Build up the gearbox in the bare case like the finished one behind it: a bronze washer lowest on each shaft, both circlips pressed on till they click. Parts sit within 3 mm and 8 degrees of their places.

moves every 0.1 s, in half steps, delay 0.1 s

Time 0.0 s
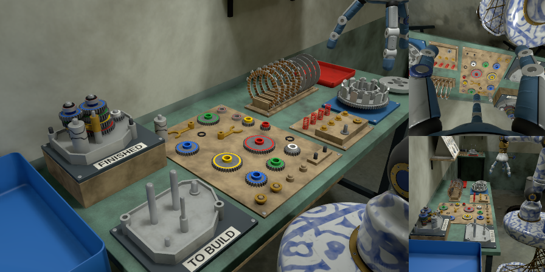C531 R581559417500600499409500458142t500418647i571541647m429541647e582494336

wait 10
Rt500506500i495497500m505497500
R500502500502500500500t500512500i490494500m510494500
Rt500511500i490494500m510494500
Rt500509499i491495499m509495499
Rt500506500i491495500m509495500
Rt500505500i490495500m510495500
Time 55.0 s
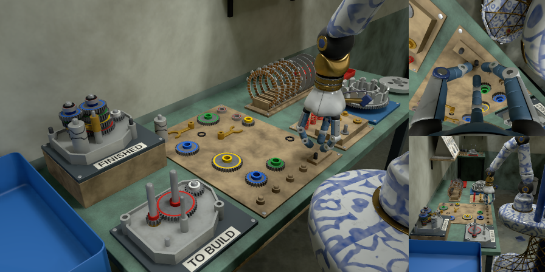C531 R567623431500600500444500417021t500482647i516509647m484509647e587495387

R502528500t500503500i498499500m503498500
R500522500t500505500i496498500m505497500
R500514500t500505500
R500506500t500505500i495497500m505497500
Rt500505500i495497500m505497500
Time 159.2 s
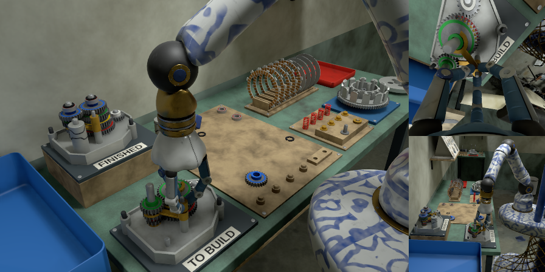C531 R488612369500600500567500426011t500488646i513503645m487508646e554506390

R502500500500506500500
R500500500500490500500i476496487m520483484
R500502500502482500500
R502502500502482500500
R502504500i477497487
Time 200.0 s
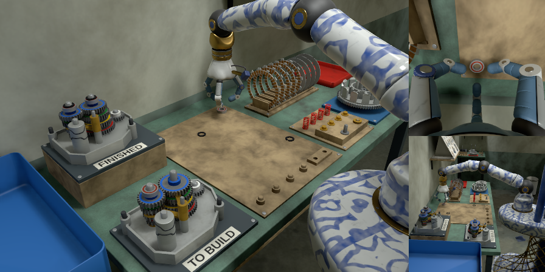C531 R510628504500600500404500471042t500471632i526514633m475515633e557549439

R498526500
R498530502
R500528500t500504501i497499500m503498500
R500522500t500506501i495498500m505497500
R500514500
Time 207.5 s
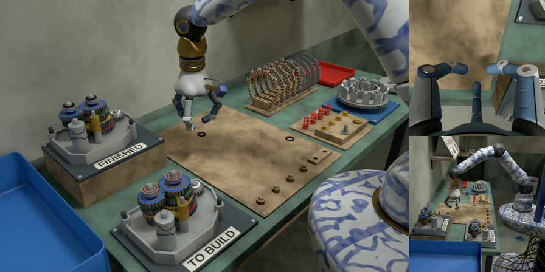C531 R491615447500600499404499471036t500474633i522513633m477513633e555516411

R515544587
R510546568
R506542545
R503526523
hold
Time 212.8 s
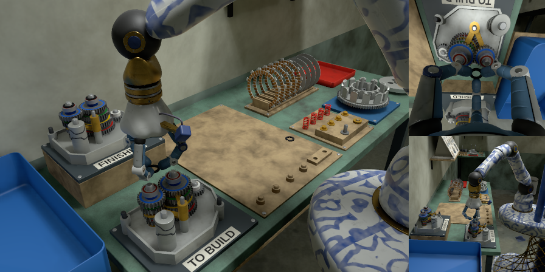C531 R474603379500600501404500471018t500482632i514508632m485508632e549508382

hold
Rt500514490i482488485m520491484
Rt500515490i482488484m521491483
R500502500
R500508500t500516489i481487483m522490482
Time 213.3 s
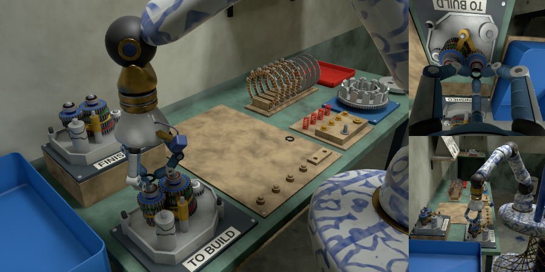C531 R473604375500600500404500471018t500482632i514508632m484508632e547508381

R500516500i480487482m523490481
R500518500
R500516500t500517488i480486481m524489480
R500512500
R500510500
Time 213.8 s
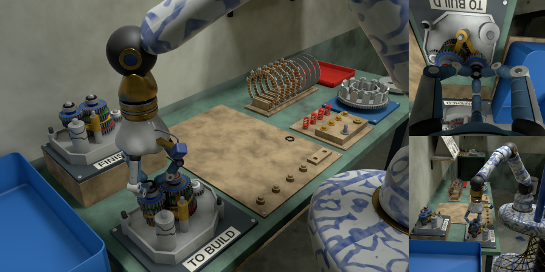C531 R473607374500600500404500471018t500482632i514509632m484508632e546510381

R500508500
R500508500
R500512502
R500514502
R500518502
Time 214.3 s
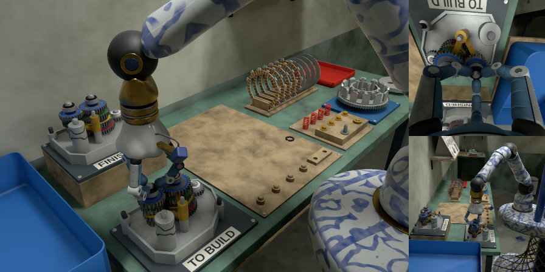C531 R473609374499600500404499471019t500482632i514509632m484508632e545510381

R500520502
R498522502i479487481m523488480
R498526502
hold
R498524502
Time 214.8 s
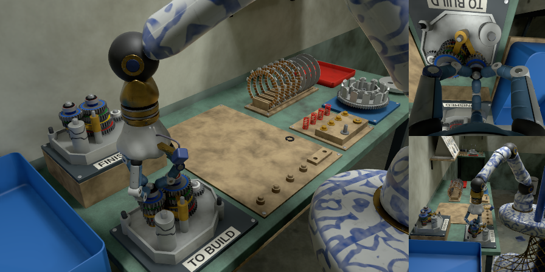C531 R473609374499600500404499471019t500482631i514509631m484508631e545510381

R498514502
R498504502
R500500502
R500496502
hold
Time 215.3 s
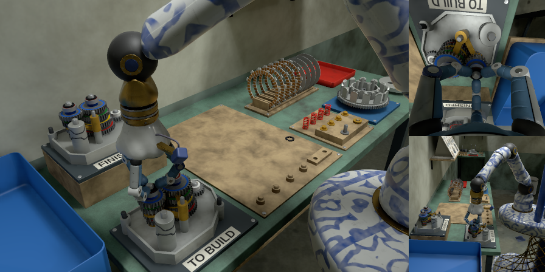C531 R473609374500600500404500471019t500482632i514509632m484508632e545510381

hold
Rt500513492i483489486m518490486
Rt500504497i494496496m507496496
Rt500499500i501500500m499500500
Rt500498500i501501500m499501500
Rt500498500i502502500m498501500
Rt500497500i502502500m497502500
Rt500496500i505503500m496503500
Rt500496500i505502500
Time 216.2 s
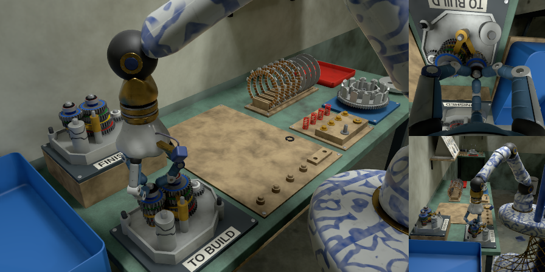C531 R473609375500600500404500471023t500480632i515510632m483509632e546510381

hold
hold
R500496500t500498500i503501500m498501500
R502482500m498502500
R507470507500502500500
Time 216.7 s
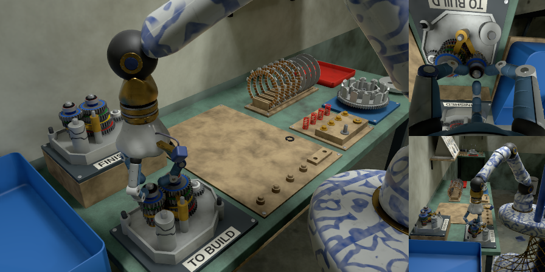C531 R473608375500600500404500471032t500476632i520512632m479511632e546510381

R525472525500504500500
R545482544500506500500
R563490560500510500500
R574500570500514500500
R577506574500516500500
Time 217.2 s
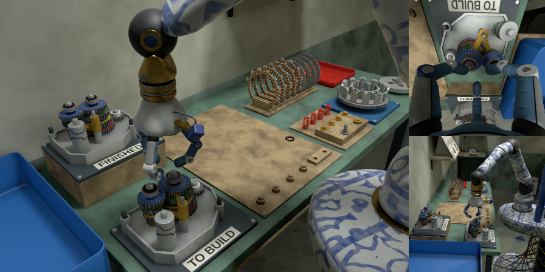C531 R482603384499600500403499476035t500475632i522513632m478513632e555504383

R577510576500518498500
R577512574500518498500
R577514574500518498500
R577516574500518498500
R575518574500518498500
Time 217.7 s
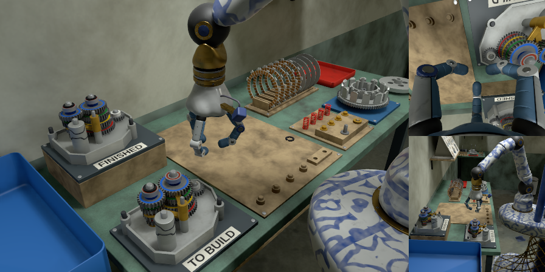C531 R503606405499600500400499492035t500475632i522513632m478513632e569498385

R575520576500518500500
R577520576500520500500
R577522574502520498500
R576524572502518498500
R575524574500518498500
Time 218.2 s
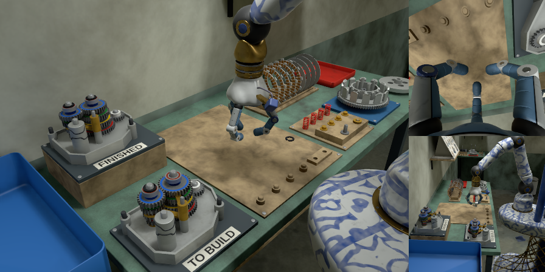C531 R523611426499600500401499511035t500475632i522513632m478513632e575497388

R575526574500518498500
R576528572502518498500
R575530572502518500500
R574534572500516500500
R568538567500512498500
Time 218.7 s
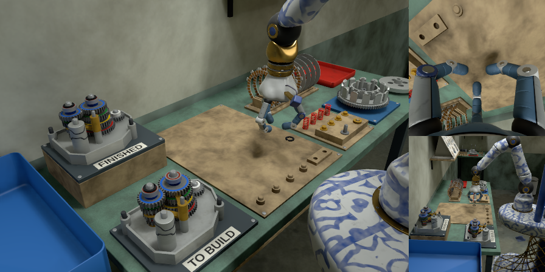C531 R544619446499600500404499527035t500475632i522513632m478513632e578500398

R554540553502508498500
R536536535502506500500
R518522516
hold
hold
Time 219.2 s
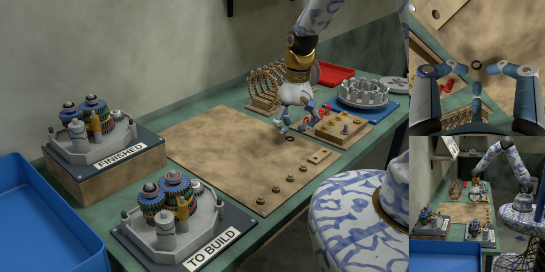C531 R556628458499600500406499535035t500475632i522513632m478513632e578505409

hold
R500506502500514498500
R500514502500526500500
R498518502500520500500
R500520500e485510508
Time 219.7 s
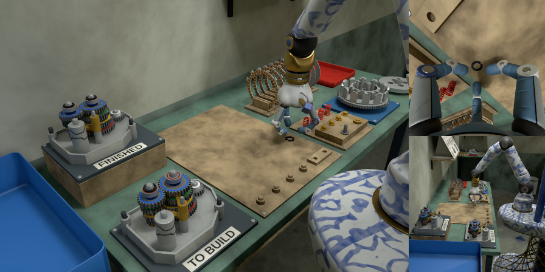C531 R556630459499600500410499544035t500475632i522513632m478513632e577505410

R500522500
R498522500
R500516500
R500512500
hold
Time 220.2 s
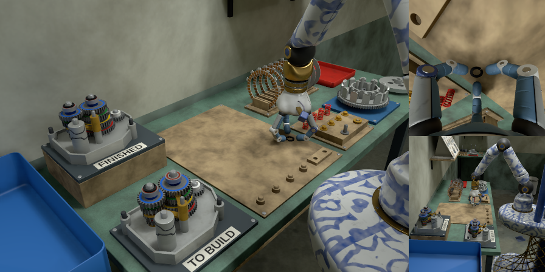C531 R556635459500600500412500547035t500475632i522513632m478513632e574508413

hold
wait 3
R500502500t500506500i496498500m504498500
hold
Rt500505501i496498501
Rt500503501i497498501m504498501
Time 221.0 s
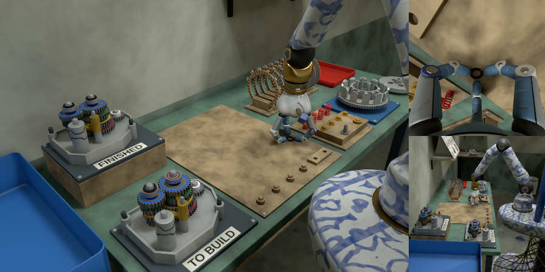C531 R556636459500600500412500547027t500480632i519511632m481512632e574508413

Ri496498501m504498501
Rt500502500i496497500m504497500
Rt500503500i496497500m504497500
R500500500t500504500i496497500m504497500
Rt500500499i499499499m501499499
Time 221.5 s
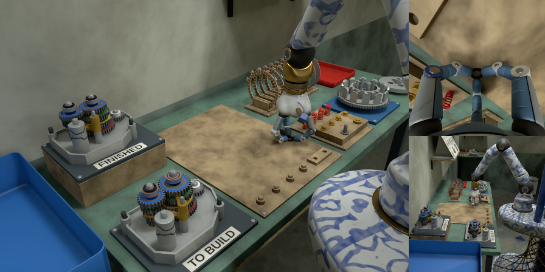C531 R556636459500600500412500547019t500482633i515509633m485509633e574508413

R500502500t500502498i496497497m504497497
R500504500t500502497i495497496m505497496
Ri496498497m504498497
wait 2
R500486500t500504498i494497496m506497496
R498468498500498500500t500505498i493497496m507496496
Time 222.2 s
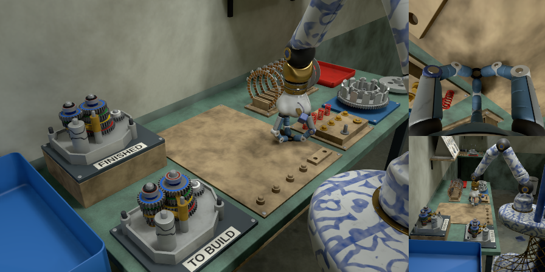C531 R556636459500600500412500547019t500482632i515508632m485508632e574508413

R491456491500492500500i492496495
R482452480500484500500t500506497i491496495m508495495
R468452468500470500500t500506496i491495494m509495494
R455454456500456500500t500507496i490495494
R450462449500444500500t500507495i489495493m510494493
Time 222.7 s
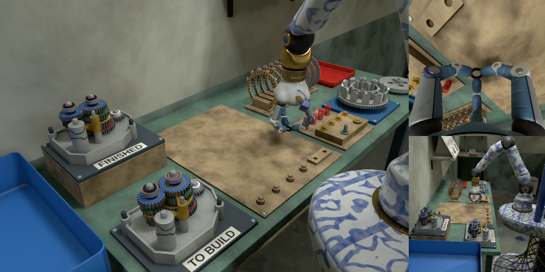C531 R552625454499600501406499534018t500482632i515508632m485509632e577503404

R446468447500434498500
R445470445498428498500t500508495i488494492m512493492
R445474445498426500500
R444476447500426500500t500509494i486493491m513492491
R443478444500424500500
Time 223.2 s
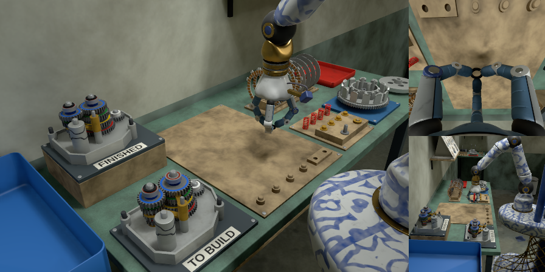C531 R537616440500600501404500472018t500482632i515508632m486509632e578499395

R443480444498426500500t500510493i485493489m514491489
R443482442498426500500
R443484442500426502500t500511493i484492488m515491488
R443484442500426502500t500512492i483491487m516490487
R443484444500426500500
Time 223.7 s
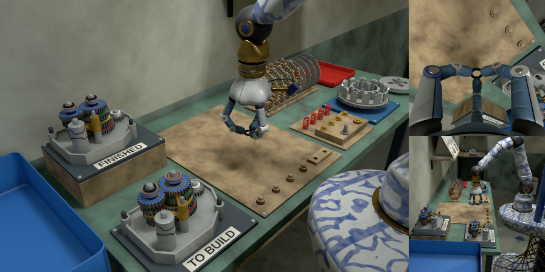C531 R522610424500600501446500416018t500482632i515508632m486509632e577498390

R443486444500426500500t500513491i482491486m517489486
R443486442500426500500
R443488442498426500500t500514490i481490484m518489484
R443488442498426500500
R443488442500426500500i480490483m519488483
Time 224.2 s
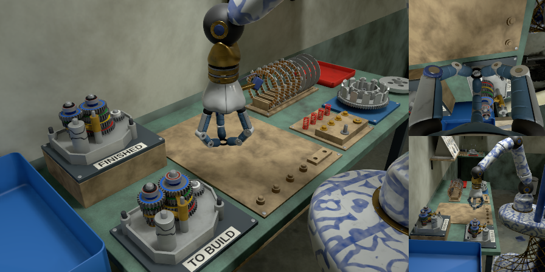C531 R506606408500600500516500401018t500482632i515508632m486509632e572499390

R443490442500428502500t500515489i479489482m520488482
R443492442500432502500
R443492444500444500500t500516488i478489481m521487481
R446494447500456500500
R457498456500470502500t500517488i477488480m522486480
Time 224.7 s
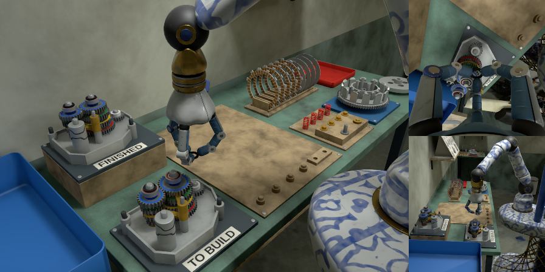C531 R491604392500600500573500431018t500482632i515508632m486509632e562503393

R470500468500482502500
R482500482
hold
hold
hold
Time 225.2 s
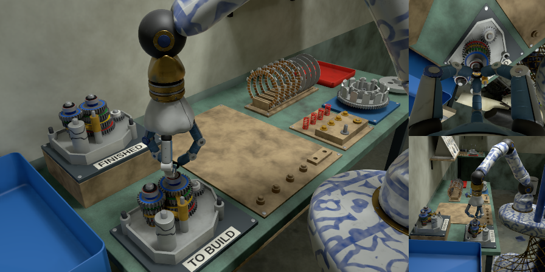C531 R483604384500600500583500444018t500482632i515508632m486509632e557506393

R500508500
R498514500
R498516500
R500516500
R500512500e495502495
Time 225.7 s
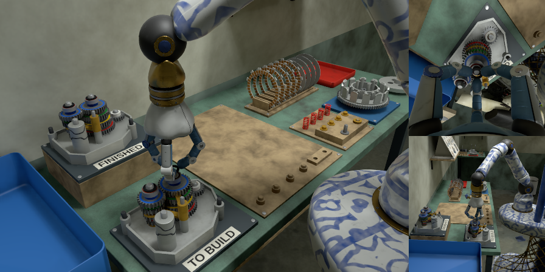C531 R483606384500600500583500444018t500482632i515508632m486509632e555507394

R500510500
R500508500
R500508502
R500510502
R500512502
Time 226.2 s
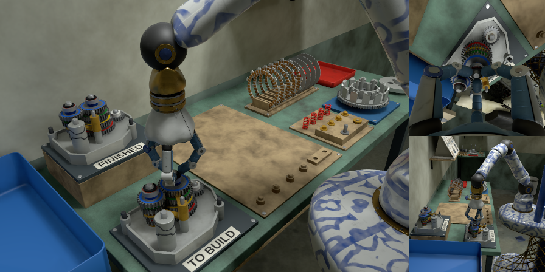C531 R483608384499600500583501444018t500482632i515508632m485509632e554507393

R500516502
R500520500
R500522500
R500524500
hold
R500522502
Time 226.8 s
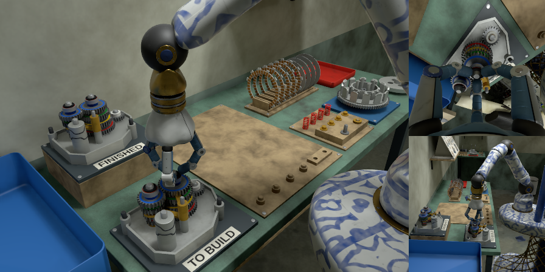C531 R483609384499600501583501444019t500482631i515508631m485509631e554508394

R502514502
R502504500
R502498500
R500496500
R500496500
hold
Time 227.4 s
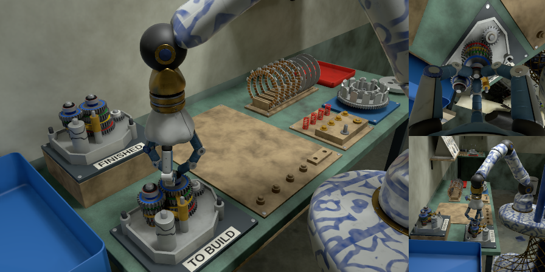C531 R483609384500600500583501444018t500482632i515508632m486508633e555508393

hold
Rt500509494i487493491m513493491
Rt500500499i499500500m501500500
Rt500499500i501500500m499500500
Rt500498500i502501500m498501500
Rt500497500m497501500
Rt500494500i505504500m494503500
Rm495503500
Rt500497500
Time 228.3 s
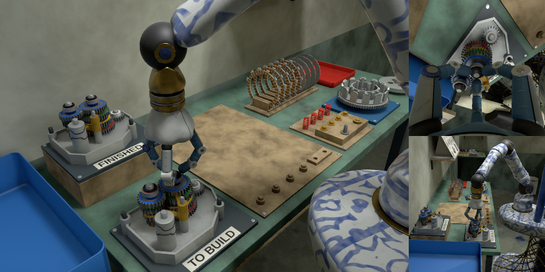C531 R483608384500600500583501444024t500479632i517509633m483510633e555507393

Ri502501500
hold
R500486500t500496500i504502500m496502500
R500462498t500491501i508505501m492505501
R498436488
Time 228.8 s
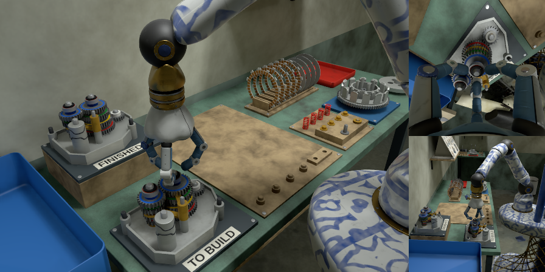C531 R483606384500600500583501444036t500474632i522513633m478513633e555507393

R494418469t500495501i505503501m495503501
R487420456
R486438452
R490464465
R496486483
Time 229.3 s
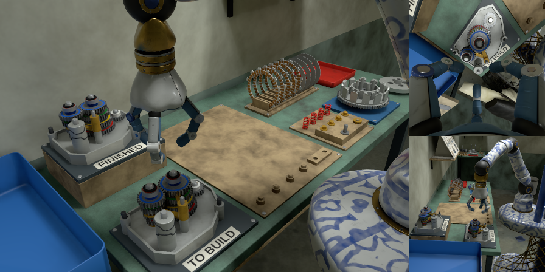C531 R480587374499600501583501444050t500467634i528516634m472517634e559504388

hold
hold
hold
hold
hold
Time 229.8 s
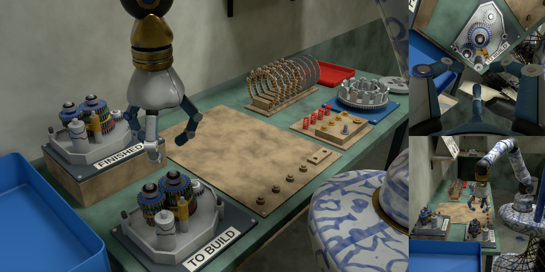C531 R480586373500600500583501444050t500467634i528516634m472517634e558504387

hold
hold
hold
hold
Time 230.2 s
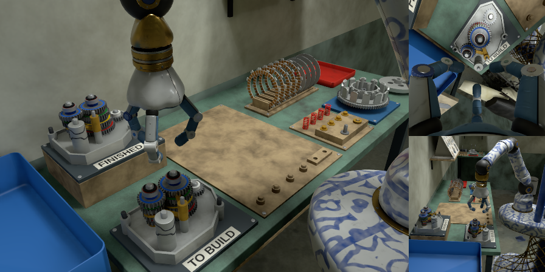C531 R480586373500600500583501444050t500467634i528516634m472517634e558504387

hold
hold
hold
hold
hold
hold
hold
hold
hold
hold
hold
hold
hold
hold
hold
hold
hold
hold
hold
hold
hold
hold
hold
hold
hold
hold
hold
hold
R500498500
done
